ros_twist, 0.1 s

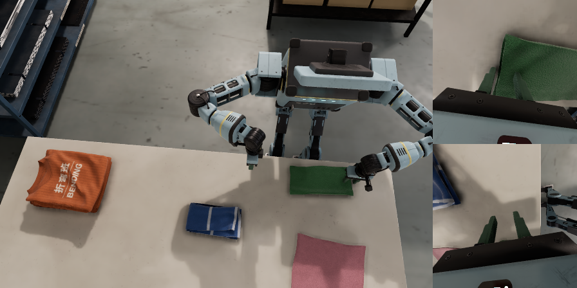R 419 -292 960, 9 0 -100, -100 1 -9, 36. L 417 192 840, 0 -13 -99, 0 -99 13, 39. Base. Camera 1071 -351 2418, -45 -7 -89, -10 99 -3

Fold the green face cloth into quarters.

right_twist: {linear: {x: 0.000, y: 0.000, z: 0.000}, angular: {x: 0.00, y: 0.00, z: 0.00}}
right_gripper: {position: 0.036}
left_twist: {linear: {x: 0.003, y: 0.000, z: -0.013}, angular: {x: 0.00, y: 0.00, z: 0.00}}
left_gripper: {position: 0.039}
cmd_vel: {linear: {x: 0.000, y: 0.000}, angular: {z: 0.00}}
